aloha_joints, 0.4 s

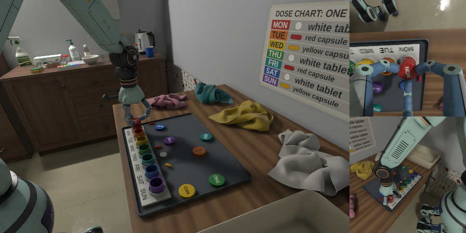R joints -19 21 115 -6 34 -19, 389 146 841, 0 1 -100, 74 67 0, 37, tips 0 -28 133, 24 13 133, -22 13 133. Torso joints 209. Camera 157 -511 1220, 47 74 -48, 83 -56 -6
[-0.339, 0.365, 2.008, -0.097, 0.600, -0.326, 0.26, 0.000, -0.028, 0.133, 0.024, 0.013, 0.133, -0.022, 0.013, 0.133, 0.209]

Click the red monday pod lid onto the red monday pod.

[-0.334, 0.387, 2.008, -0.098, 0.577, -0.328, 0.16, 0.000, -0.019, 0.128, 0.012, 0.007, 0.126, -0.011, 0.006, 0.126, 0.209]
